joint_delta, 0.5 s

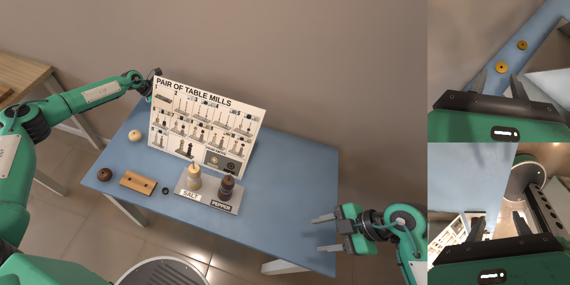R joints 71 71 -63 107 -63 95 -78, 483 -341 182, -22 45 -87, -90 -44 0, 60. L joints 78 48 -90 63 -56 46 -55, 795 347 55, 43 -56 -71, -78 -62 1, 50. Torso joints 579. Base. Camera 242 -109 806, 50 21 -84, 45 -89 4

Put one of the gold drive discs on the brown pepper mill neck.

L488463499474495484504500 B500500500
